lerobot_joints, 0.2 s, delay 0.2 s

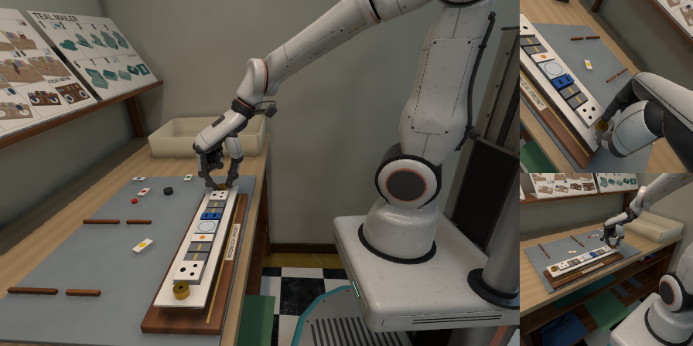R joints 32 -10 130 29 48 -86, 484 -131 81, 0 0 -100, 97 26 0, 6, tips 22 47 175, 22 86 177, 9 62 94, -14 58 83, -31 58 75. Torso joints 362. Base. Camera 371 519 429, 1 -90 -45, -100 2 -6
{"j1.pos": 31.8, "j2.pos": -10.5, "j3.pos": 129.6, "j4.pos": 29.1, "j5.pos": 47.9, "j6.pos": -86.5, "grip.pos": 4, "thumb_x.pos": 21.6, "thumb_y.pos": 47.0, "thumb_z.pos": 175.3, "index_x.pos": 22.4, "index_y.pos": 86.4, "index_z.pos": 176.8, "middle_x.pos": 9.2, "middle_y.pos": 61.9, "middle_z.pos": 93.6, "ring_x.pos": -13.7, "ring_y.pos": 58.1, "ring_z.pos": 83.0, "little_x.pos": -30.6, "little_y.pos": 57.9, "little_z.pos": 75.3, "t1.pos": 362.3, "forward.pos": 0.0, "left.pos": 0.0, "turn_left.pos": 0.0}

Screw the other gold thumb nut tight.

{"j1.pos": 28.7, "j2.pos": -13.7, "j3.pos": 132.7, "j4.pos": 25.3, "j5.pos": 39.1, "j6.pos": -67.7, "grip.pos": 0, "thumb_x.pos": 23.6, "thumb_y.pos": 67.9, "thumb_z.pos": 168.3, "index_x.pos": 25.5, "index_y.pos": 66.5, "index_z.pos": 169.9, "middle_x.pos": 9.3, "middle_y.pos": 63.6, "middle_z.pos": 89.6, "ring_x.pos": -14.8, "ring_y.pos": 59.5, "ring_z.pos": 80.5, "little_x.pos": -30.5, "little_y.pos": 58.5, "little_z.pos": 73.3, "t1.pos": 362.3, "forward.pos": 0.0, "left.pos": 0.0, "turn_left.pos": 0.0}
